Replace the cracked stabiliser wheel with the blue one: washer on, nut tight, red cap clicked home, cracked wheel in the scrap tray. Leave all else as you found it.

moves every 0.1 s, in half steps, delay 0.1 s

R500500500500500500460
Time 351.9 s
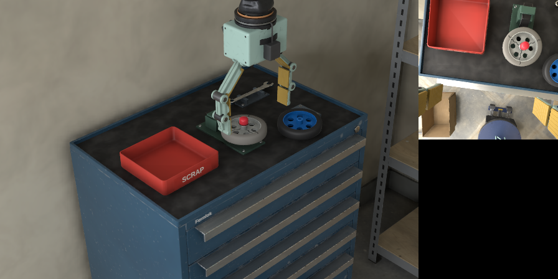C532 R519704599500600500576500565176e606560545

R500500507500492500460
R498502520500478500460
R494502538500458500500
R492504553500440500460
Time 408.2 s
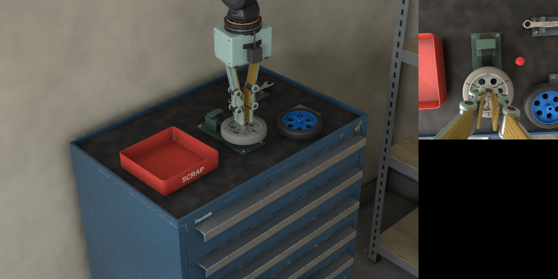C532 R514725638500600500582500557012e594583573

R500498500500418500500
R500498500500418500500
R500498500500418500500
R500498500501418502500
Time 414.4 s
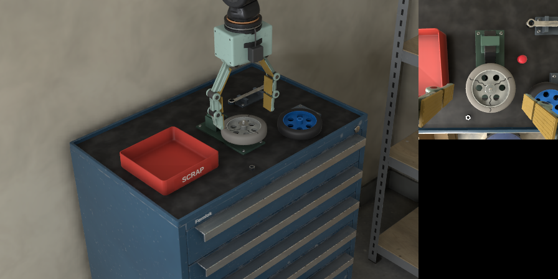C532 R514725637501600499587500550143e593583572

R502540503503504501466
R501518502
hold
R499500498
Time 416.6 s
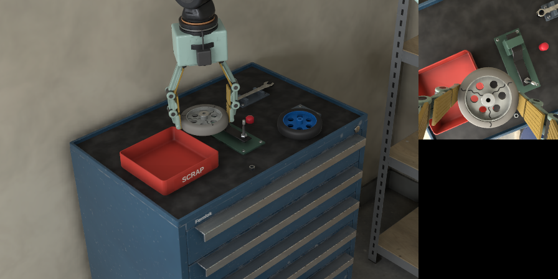C532 R486718624501600500599499515119e579591564

R417522458499522503500
R433534465502520503500
R457540479500512504500
R482532492500504504500
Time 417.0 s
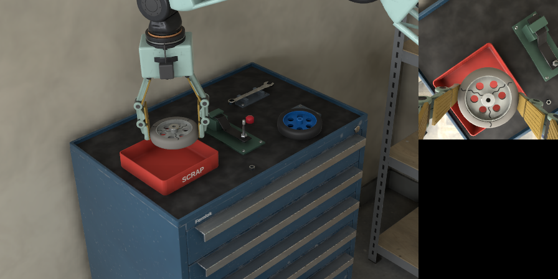C532 R469722615502600500600498497119e567603561

R498518501
R502504499499500503500
hold
R500500500
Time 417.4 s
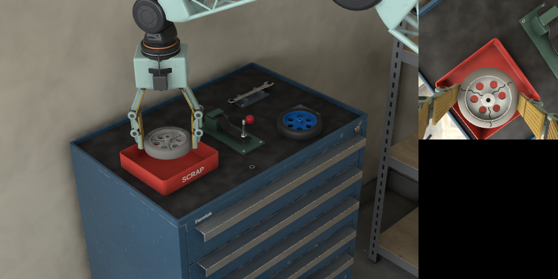C532 R466726614500600500600500495119e565605561

hold
hold
R501514502
R499530503
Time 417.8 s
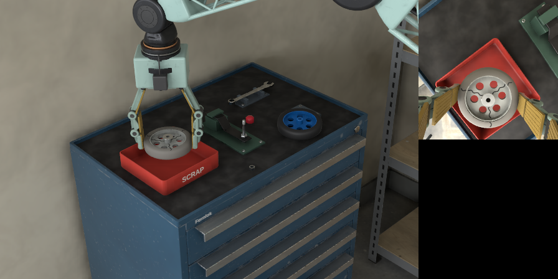C532 R466726614500600500600500495119e565605561

R498548504
R498554501
R498546501
R500532500
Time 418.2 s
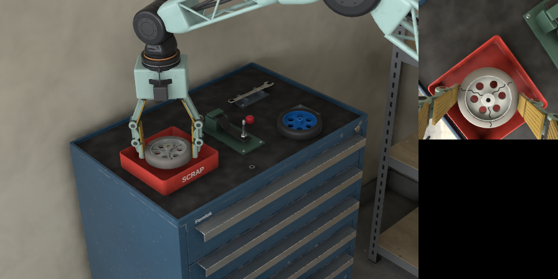C532 R466735614500600500600499495119e563609562

R500514500
R500508500501500502515
R500502500500500500500
hold
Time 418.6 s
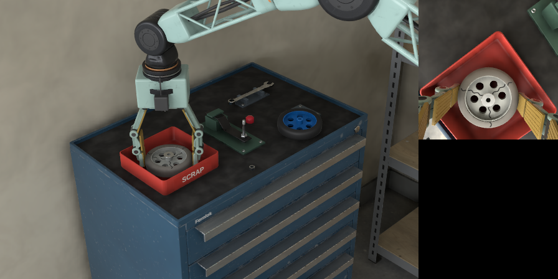C532 R466740614500600500600500495119e562611562

hold
hold
hold
hold
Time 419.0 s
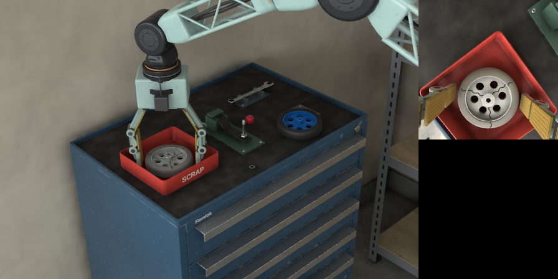C532 R466740614500600500600500495134e562611562

hold
R500486500
R500466500
R502438499
R505420501
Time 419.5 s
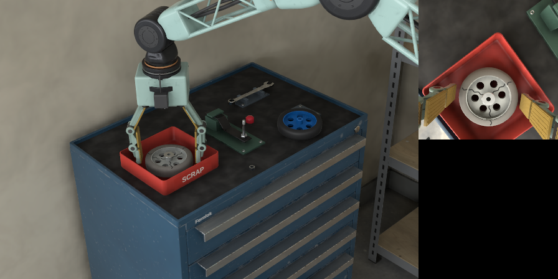C532 R466737614500600500600500495134e563609562

R525414511500496500500
R548422523500492500512
R573448534499488498500
R589478541499486498500
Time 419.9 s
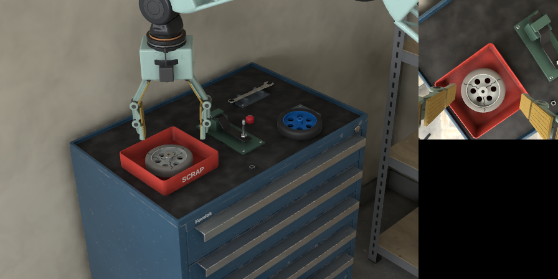C532 R471720616499600501600501498136e570599561

R595496544499486498500
R598496545499486498500
R598498545498484497500
R598500545498484497500
